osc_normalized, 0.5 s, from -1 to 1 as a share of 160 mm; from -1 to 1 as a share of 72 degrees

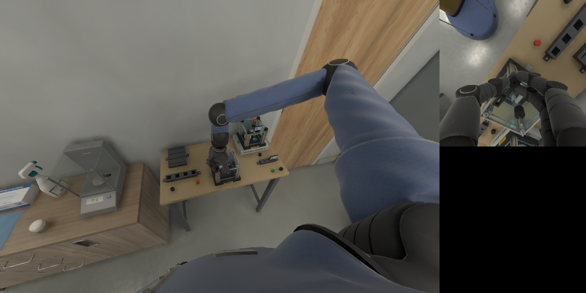R 578 -128 164, 5 3 -100, 84 54 6, 11, tips 0 -17 175, 15 16 177, -15 16 177. Base. Head -14 48. Camera 134 -26 858, 65 -16 -75, -25 -97 0

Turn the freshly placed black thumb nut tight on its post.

[0.007, 0.009, 0.014, 0.001, 0.001, 0.232, 0.76, 0.000, -0.164, 0.069, 0.000, 0.139, 0.049, 0.000, 0.137, 0.048, 0.000, 0.000, 0.000, 0.000, 0.000]
